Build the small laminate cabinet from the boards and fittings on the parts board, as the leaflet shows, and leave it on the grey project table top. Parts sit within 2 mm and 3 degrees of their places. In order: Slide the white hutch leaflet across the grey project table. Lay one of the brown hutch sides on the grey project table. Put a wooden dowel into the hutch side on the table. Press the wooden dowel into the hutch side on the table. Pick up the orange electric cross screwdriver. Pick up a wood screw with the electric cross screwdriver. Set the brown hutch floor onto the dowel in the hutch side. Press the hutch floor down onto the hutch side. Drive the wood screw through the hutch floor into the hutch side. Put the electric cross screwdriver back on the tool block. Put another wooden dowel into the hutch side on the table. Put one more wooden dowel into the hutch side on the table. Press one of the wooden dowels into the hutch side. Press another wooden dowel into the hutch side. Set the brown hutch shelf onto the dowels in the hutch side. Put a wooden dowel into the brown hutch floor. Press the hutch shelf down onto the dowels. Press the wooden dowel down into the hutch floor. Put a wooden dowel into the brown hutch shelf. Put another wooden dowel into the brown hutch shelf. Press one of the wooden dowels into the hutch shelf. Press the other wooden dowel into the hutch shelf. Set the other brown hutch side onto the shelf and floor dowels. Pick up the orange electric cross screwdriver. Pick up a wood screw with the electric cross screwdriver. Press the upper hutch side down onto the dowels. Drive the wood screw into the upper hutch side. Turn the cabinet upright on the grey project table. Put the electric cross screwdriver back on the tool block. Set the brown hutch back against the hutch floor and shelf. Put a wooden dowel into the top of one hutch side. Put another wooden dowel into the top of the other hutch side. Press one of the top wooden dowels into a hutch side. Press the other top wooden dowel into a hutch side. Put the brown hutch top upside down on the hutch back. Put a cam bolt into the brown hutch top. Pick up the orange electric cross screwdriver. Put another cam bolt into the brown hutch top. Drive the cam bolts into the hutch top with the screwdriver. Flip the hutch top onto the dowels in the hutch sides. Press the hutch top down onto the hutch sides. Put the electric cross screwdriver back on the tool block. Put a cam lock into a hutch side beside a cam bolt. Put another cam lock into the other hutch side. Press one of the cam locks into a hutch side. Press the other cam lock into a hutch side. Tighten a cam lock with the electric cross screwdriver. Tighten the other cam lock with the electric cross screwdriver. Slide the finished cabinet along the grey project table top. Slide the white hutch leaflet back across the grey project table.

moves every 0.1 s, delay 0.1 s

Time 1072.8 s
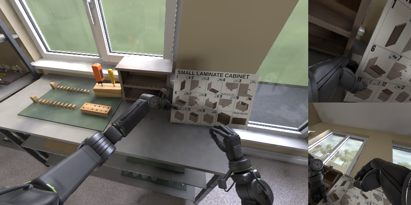C542 R557602323463528589504405532002t513531605i518546606m503545605r489546602l477547591e569627205 L532630384587548489510461409017t513477604i520447605m505447605r492466556l482467551e454602304 E512542

Lt499497500i500505500m500505500
Lt499496500i500505500m500506500
Lt500496500i500505500m500506500
Lt500496500i500505500m500505500
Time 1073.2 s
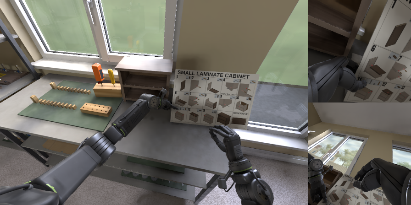C542 R557602323463528589504405532002t513531605i518546606m503545605r489546602l477547591e569627205 L532630384587548489510461409006t512473604i520453606m505454606r492466556l482467551e454602304 E512542

Lt500496500i500504499
Lt500499500i500502499m500501499
Lt501492497i499503498m500504497r500500499l500500499
Lt502485494i498507497m499508495r500500497l501500498
Lt502480492i497509497m499510495
